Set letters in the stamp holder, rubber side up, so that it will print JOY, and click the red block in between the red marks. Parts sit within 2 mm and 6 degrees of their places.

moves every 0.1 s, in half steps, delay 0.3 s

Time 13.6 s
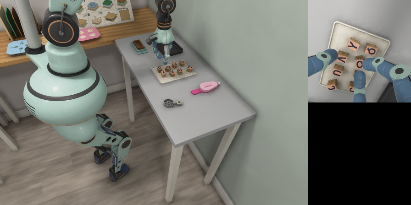C547 R508639458500600500474500597031t500457646i512507647m488507647e461506446

R502554500
R502548500
R502534500
R500518498
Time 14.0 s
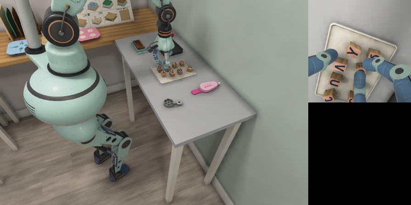C547 R509651457499600500475500597031t500457646i512507647m488507647e470513448

R501506494
R501502490
R503500488
R503500488
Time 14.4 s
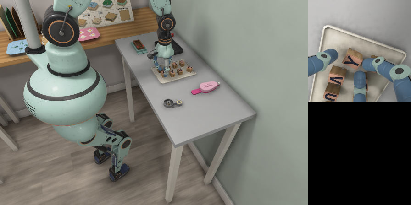C547 R509657457500600500475500597031t500457646i512507647m488507647e474516449

R503500488
R503500490
R500500500
R497500510
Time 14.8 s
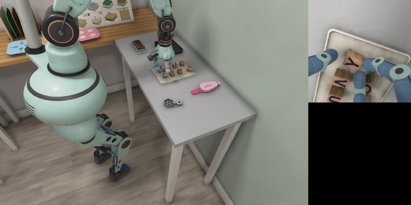C547 R510657455500600500475500597031t500457646i512507647m488507647e474516448

hold
hold
hold
R500504500
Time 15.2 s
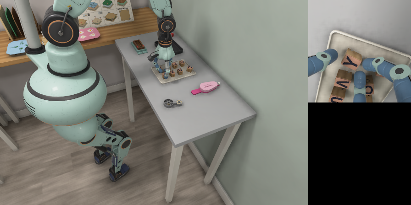C547 R510657455500600500475500597031t500457646i512507647m488507647e474516448

R500506500500502500500
R500510500
R500512500
R500510500
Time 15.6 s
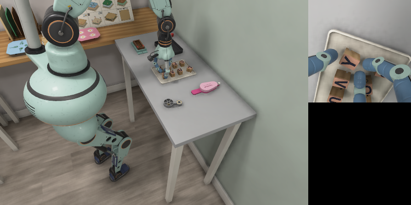C547 R510658455500600500475500597031t500457646i512507647m488507647e474517448

hold
hold
hold
Rt500507501i495497499m505497499
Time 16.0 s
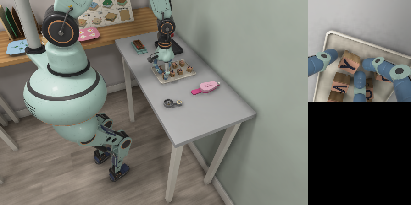C547 R510660455500600500476500597031t500457646i512507647m488507647e476518449

hold
Rt500507500i495497498m505497498
Rt500508500i495497498m505497498
Rt500508499
Rt500508500
Rt500509499i495496497m505496497
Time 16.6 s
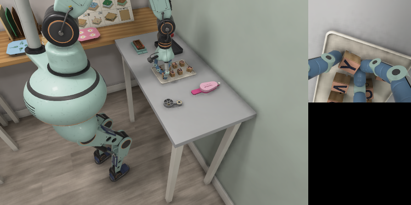C547 R510660455500600500476500597019t500464647i507504646m493504646e476518449

Rt500510499i494494496m506494496
Rt500512497i494493495m506493495
Rt500513496
Rt500514496i494492495m506492495
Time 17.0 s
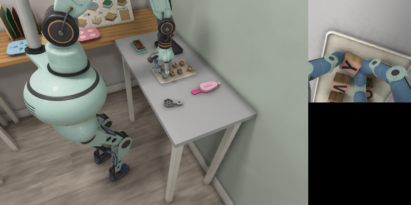C547 R510660455500600500476500597017t500467648i507505646m493505646e476518449

hold
R500496500
R500478502
R498458506500498500500
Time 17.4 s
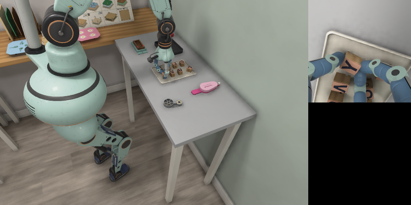C547 R510660455500600500476500597016t500468648i506505645m494505645e476518449

R486446527500484500500
R472444552500468500500
R458460575500452500500
R448480588500440500500
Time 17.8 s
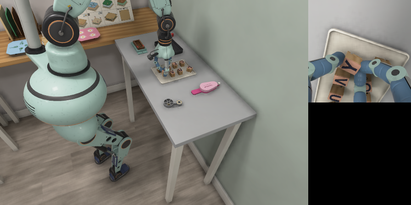C547 R509653456500600500474500596016t500468648i506505645m494505645e469513448

R446494592500430500500
R448498594500424502500
R448500594500422502500
R448500594502420500500
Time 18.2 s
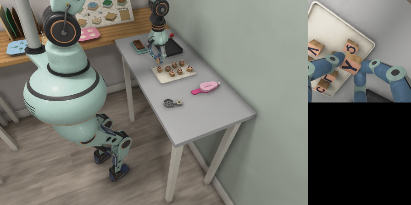C547 R499646473501600500438501579016t500468648i506505645m494505645e459508455

R446500592502422500500
R446502592502424502500
R446502594500426502500
R446502592500434502500
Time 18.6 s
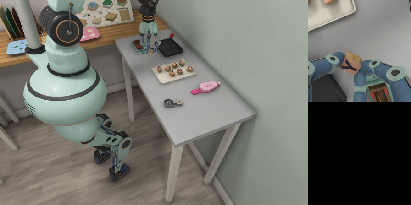C547 R487646493501600500405501530016t500468648i506505645m494505645e454509464

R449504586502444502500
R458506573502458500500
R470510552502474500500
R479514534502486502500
